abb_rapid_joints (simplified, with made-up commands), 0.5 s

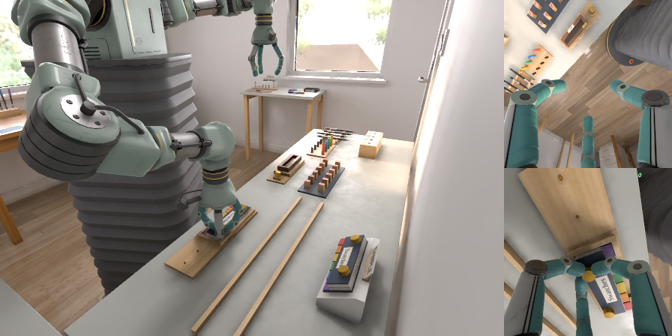R joints 41 50 -84 114 -158 89 120, 331 -238 25, -1 0 -100, -22 98 0, 14, tips 0 -13 130, 12 7 132, -17 -2 130. L joints 105 59 -101 123 -116 106 -99, 405 281 354, 0 0 -100, -62 -78 0, 75, tips 0 46 146, 39 -23 146, -39 -23 146. Torso joints 486. Base. Camera 485 -775 460, -12 90 -43, 99 12 -3
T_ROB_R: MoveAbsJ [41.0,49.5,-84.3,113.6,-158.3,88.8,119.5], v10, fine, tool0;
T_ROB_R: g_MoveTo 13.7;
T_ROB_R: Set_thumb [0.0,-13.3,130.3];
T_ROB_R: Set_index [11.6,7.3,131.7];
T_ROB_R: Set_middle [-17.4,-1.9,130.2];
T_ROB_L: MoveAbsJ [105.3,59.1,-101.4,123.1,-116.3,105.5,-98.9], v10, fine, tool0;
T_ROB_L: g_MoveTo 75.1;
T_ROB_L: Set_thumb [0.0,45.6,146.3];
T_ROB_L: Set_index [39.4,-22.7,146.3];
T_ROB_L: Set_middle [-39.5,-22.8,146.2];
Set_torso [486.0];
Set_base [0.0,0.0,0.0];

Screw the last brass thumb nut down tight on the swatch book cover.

T_ROB_R: MoveAbsJ [37.9,49.0,-80.1,114.0,-160.6,91.9,132.1], v40, fine, tool0;
T_ROB_R: g_MoveTo 0.5;
T_ROB_R: Set_thumb [0.0,-8.4,126.9];
T_ROB_R: Set_index [-0.6,3.9,124.3];
T_ROB_R: Set_middle [-1.8,0.4,124.1];
T_ROB_L: g_MoveTo 74.6;
T_ROB_L: Set_thumb [0.0,46.0,146.3];
T_ROB_L: Set_index [40.0,-22.9,146.3];
T_ROB_L: Set_middle [-40.1,-22.9,146.3];
Set_base [0.0,0.1,0.0];
